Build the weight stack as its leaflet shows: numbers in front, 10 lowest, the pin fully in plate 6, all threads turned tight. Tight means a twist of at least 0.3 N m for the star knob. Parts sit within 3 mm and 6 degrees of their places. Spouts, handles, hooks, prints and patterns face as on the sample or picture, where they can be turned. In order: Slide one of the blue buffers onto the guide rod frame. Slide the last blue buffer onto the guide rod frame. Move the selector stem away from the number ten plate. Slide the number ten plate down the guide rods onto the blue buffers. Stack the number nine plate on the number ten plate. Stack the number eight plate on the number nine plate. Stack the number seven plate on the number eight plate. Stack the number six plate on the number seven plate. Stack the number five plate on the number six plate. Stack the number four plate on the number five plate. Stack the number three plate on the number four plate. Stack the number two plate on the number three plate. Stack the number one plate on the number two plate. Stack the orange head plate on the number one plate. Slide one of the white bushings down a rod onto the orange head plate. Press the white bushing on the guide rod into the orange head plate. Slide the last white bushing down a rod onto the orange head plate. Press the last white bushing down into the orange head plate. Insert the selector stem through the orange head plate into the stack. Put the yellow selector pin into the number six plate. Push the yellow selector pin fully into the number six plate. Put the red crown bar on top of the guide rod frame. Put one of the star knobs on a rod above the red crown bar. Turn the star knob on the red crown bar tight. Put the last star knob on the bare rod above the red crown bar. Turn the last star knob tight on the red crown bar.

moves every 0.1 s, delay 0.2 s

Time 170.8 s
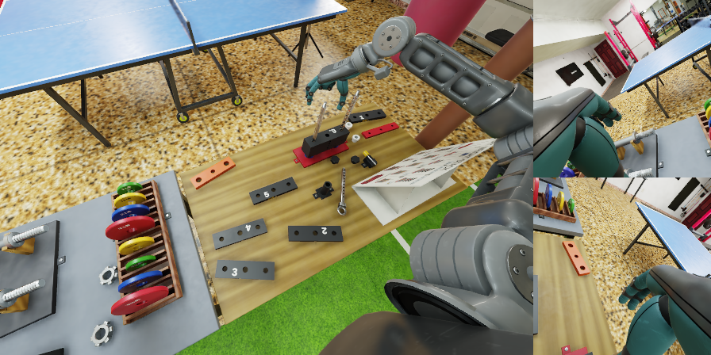C560 R546604379502600501405502530078t515500624i524593626m507593626r490540566e628569308 L380596235473592528565539434096t515512623i521394624m504394625r487393622e417584117 E455560

R488520489499480500500
R488520489500480500500
R488519489500480500500
R489520489500480500500
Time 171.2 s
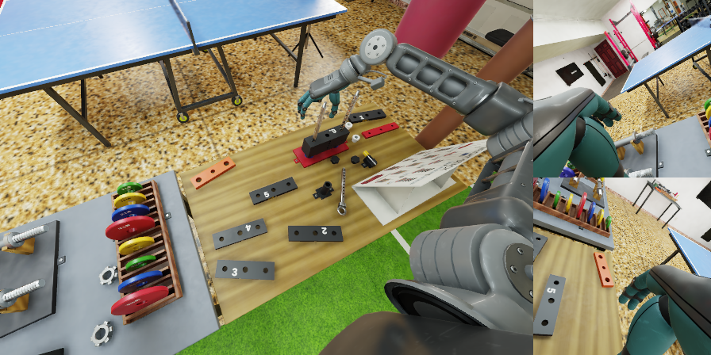C560 R541611374501600501400501502078t515500624i524593626m507593626r490540566e625568312 L380596235473592528565539434096t515512623i521394624m504394625r487393622e417584117 E455560

R489520489500480500500
R489520489500480500500
R488520489500480500500
R488520489499480500500
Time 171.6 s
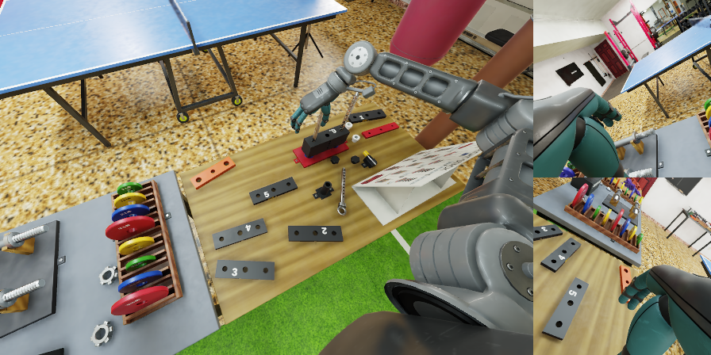C560 R537619370501600502403501477078t515500624i524593626m507593626r490540566e621568316 L380596235473592528565539434096t515512623i521394624m504394625r487393622e417584117 E455560

R488520490499480500500
R489520489500480500500
R489520489500480500500
R488520489500480500500
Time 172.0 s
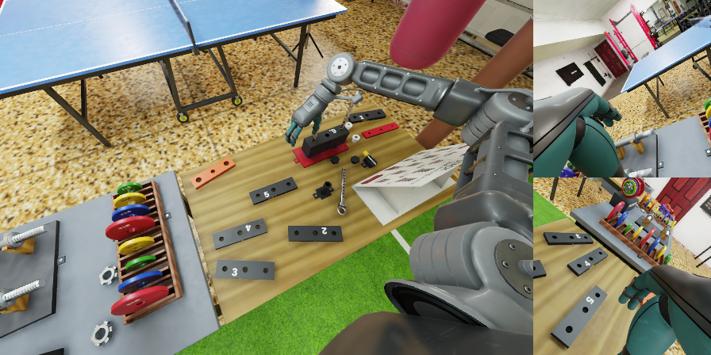C560 R532627366500600501413501451078t515500624i524593626m507593626r490540566e615567321 L380596235473592528565539434096t515512623i521394624m504394625r487393622e417584117 E455560

R488520490500480500500
R488519489500480500500e478500514
R489520489500480500500e477499514
R488519489500480500500
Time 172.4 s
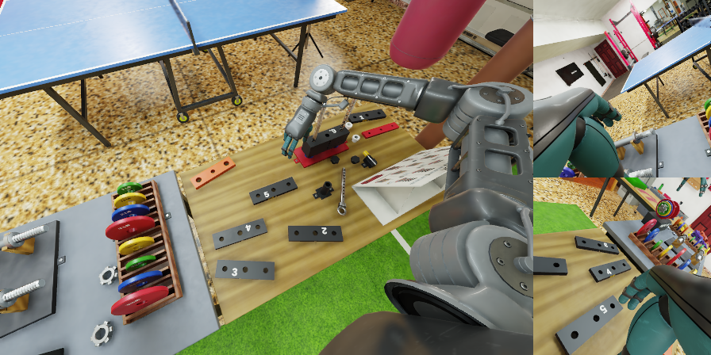C560 R526636361500600501433500426078t515500624i524593626m507593626r490540566e607568327 L380596235473592528565539434096t515512623i521394624m504394625r487393622e417584117 E455560

R489520489500480500500
R489520489500480499500
R488520489500480499500
R488520490500480500500
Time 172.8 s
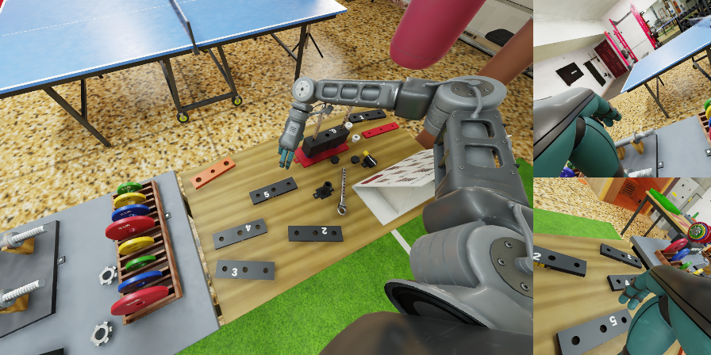C560 R522643357499600501454500411078t515500624i524593626m507593626r490540566e598568332 L380596235473592528565539434096t515512623i521394624m504394625r487393622e417584117 E455560

R488519489500480500500
R489520489500480500500
R488520489500479500500
R488520489500480500500e473505505
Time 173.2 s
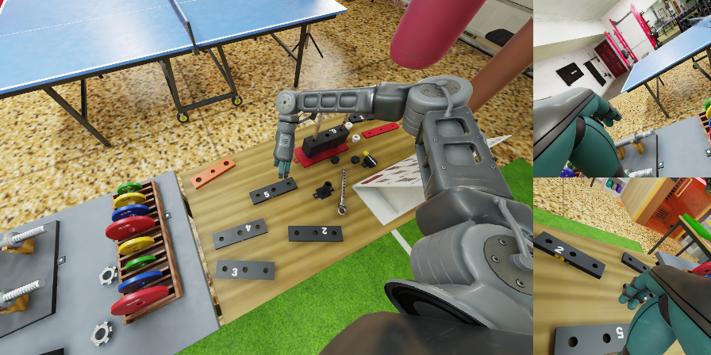C560 R517652352500600500484500401078t515500624i524593626m507593626r490540566e587570335 L380595235473592528565539434096t515512623i521394624m504394625r487393622e417584117 E455560

R488519489500480500500e473505504
R489519490500481500500e473505503
R489519490500481499500
R490516491500484500500
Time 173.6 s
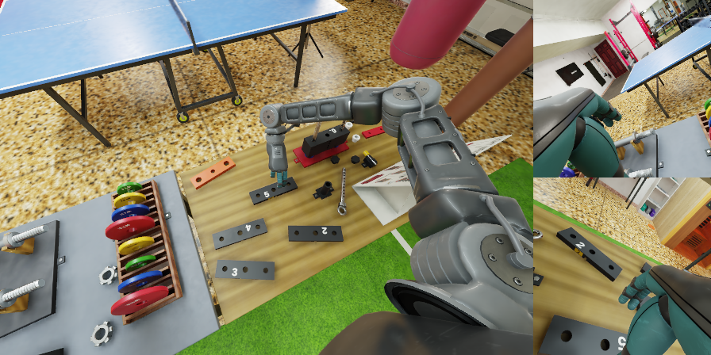C560 R512660348500600500513500401078t515500624i524593626m507593626r490540566e576573337 L380595235473592528565539434096t515512623i521394624m504394625r487393622e417584117 E455560

R493512493500488500500
R497507496500492500500
hold
R499501500
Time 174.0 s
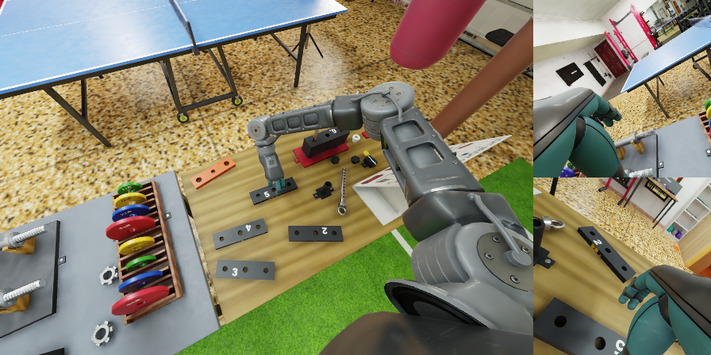C560 R508667344500600500535500406078t515500624i524593626m507593626r490540566e567576338 L380596235473592528565539434096t515512623i521394624m504394625r487393622e417584117 E455560

hold
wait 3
R500501499
hold
hold
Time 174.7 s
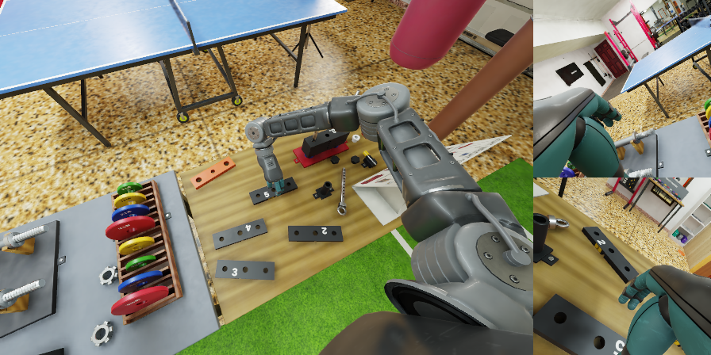C560 R508668344500600500538500408078t515500624i524593626m507593626r490540566e566576338 L380596235473592528565539434096t515512623i521394624m504394625r487393622e417584117 E455560

hold
R500512500t500501500
R500524500t500510501i500496501m500496500r500500499
R501530500t500505500i500496500r500499500
